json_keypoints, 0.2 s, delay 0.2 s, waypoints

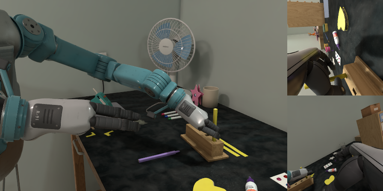R 471 38 227, 17 89 -42, 98 -12 15, 96, tips 15 -12 123, 21 106 124, 4 106 125. L 634 378 74, 58 49 -66, -66 76 -2, 13, tips 17 -27 107, 17 -67 108, 6 -43 74. Camera 685 -344 402, -33 90 -29, 94 35 0
{"right": {"points": [449.7, -68.5, 278.1, 413.7, 45.3, 218.7, 527.6, 31.1, 236.0], "thumb": [15.0, -12.0, 123.1], "index": [21.2, 105.6, 124.3], "middle": [4.0, 106.3, 125.3]}, "left": {"points": [565.2, 319.7, 153.3, 623.4, 390.4, 74.1, 645.1, 365.4, 74.6], "thumb": [17.2, -26.9, 107.0], "index": [17.4, -66.7, 108.2], "middle": [6.5, -43.4, 73.7]}}

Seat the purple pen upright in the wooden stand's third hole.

{"right": {"points": [449.5, -68.7, 278.5, 413.6, 45.2, 219.2, 527.4, 31.0, 236.6]}, "left": {"points": [537.6, 299.3, 169.1, 595.6, 372.3, 91.4, 616.4, 343.0, 87.8], "thumb": [16.7, -25.1, 106.5], "index": [16.8, -68.6, 107.7], "middle": [5.7, -43.2, 73.4]}}
